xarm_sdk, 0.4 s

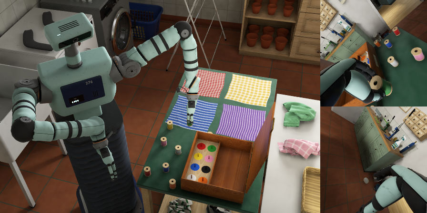R 404 4 270, 0 0 -100, 100 0 0, 81, tips 13 -10 103, 18 89 104, 3 90 105. L 178 493 144, -1 0 -100, -90 44 1, 24, tips 13 -19 104, 18 -57 106, 3 -55 104. Base. Camera 1386 -110 1550, -68 25 -69, 39 92 -5
right.set_servo_cartesian([404.0, 3.9, 270.2, -179.9, 0.1, 90.1])
right.set_gripper_position(850)
right.move_thumb(12.6, -10.4, 103.3)
right.move_index(17.8, 89.0, 104.3)
right.move_middle(3.4, 89.6, 105.3)
left.set_servo_cartesian([177.8, 492.6, 144.1, 179.7, 0.0, -116.1])
left.set_gripper_position(254)
left.move_thumb(12.7, -19.2, 104.4)
left.move_index(18.1, -57.0, 105.5)
left.move_middle(3.2, -54.9, 104.5)
base.move(0.0, 0.0, 0.0)

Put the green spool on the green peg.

right.set_servo_cartesian([404.2, 4.4, 270.1, -179.9, 0.1, 90.1])
left.set_servo_cartesian([250.9, 520.2, 145.8, 179.9, 0.0, -118.1])
left.set_gripper_position(100)
left.move_thumb(14.6, -33.1, 101.3)
left.move_index(16.8, -46.2, 102.6)
left.move_middle(3.3, -52.4, 103.6)
